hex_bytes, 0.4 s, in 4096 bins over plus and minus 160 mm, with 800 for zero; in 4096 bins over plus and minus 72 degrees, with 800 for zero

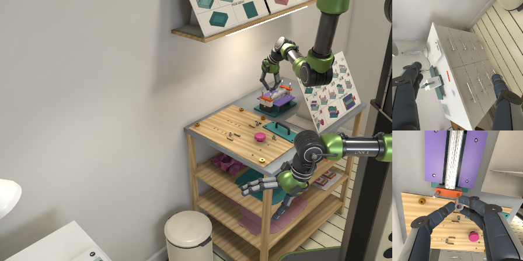R 330 840 1741, 3 100 -2, 85 -4 -53, 5, tips 0 -12 145, 12 11 146, -12 10 146. L 154 798 856, -76 65 -1, 64 76 1, 126, tips 0 75 145, 12 -74 147, -12 -74 147. Base. Camera 996, -3 52 85, 100 6 0

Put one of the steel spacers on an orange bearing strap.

7F67FA82D808810800FFF800800800800800800800800800800800800800800800000800800800800800800800800800800800800
